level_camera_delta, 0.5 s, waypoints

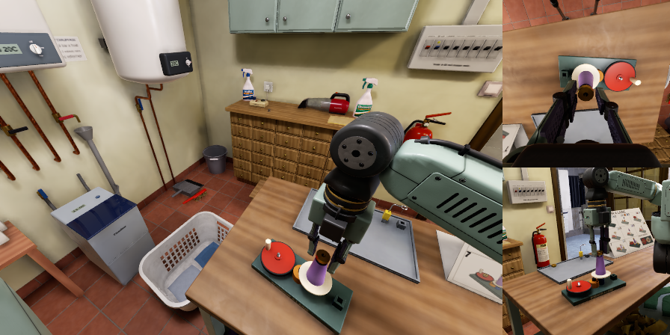R 146 357 218, 0 100 0, -81 0 59, 32. Base. Camera 1354, 0 57 82, 100 0 0

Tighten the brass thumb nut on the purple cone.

R500500499500460500489
